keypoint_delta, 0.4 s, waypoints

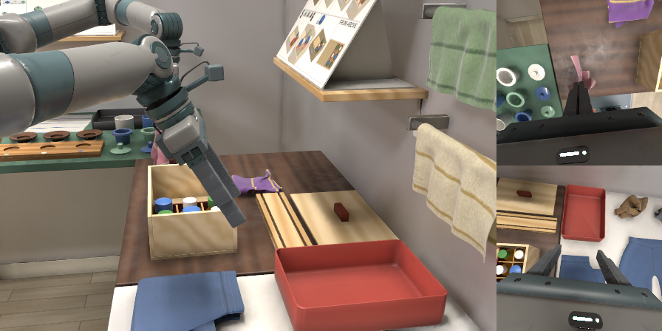R -23 341 733, 50 87 5, 10 0 -100, 89. L -220 382 1388, -1 100 1, 19 1 -98, 2. Base. Camera 532, 0 35 94, 100 0 0

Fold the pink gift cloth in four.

R500500500 L500497500498500504500500495 B500500500
